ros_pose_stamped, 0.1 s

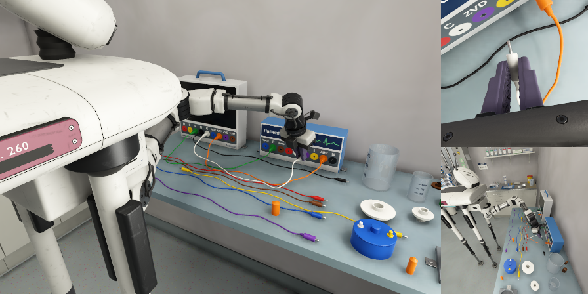R 816 -248 78, 39 -11 -92, -30 -95 -1, 10. Base. Camera -103 -472 535, 77 47 -42, 51 -86 -2
pose: {position: {x: 0.8156, y: -0.2483, z: 0.0777}, orientation: {x: 0.967, y: -0.150, z: 0.204, w: 0.027}}
gripper: {position: 0.0104}
base: {forward: 0.0000, left: 0.0000, turn_left: 0.000}

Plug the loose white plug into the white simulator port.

pose: {position: {x: 0.8266, y: -0.2274, z: 0.0680}, orientation: {x: 0.976, y: -0.073, z: 0.205, w: 0.011}}
gripper: {position: 0.0000}
base: {forward: 0.0001, left: 0.0000, turn_left: 0.000}
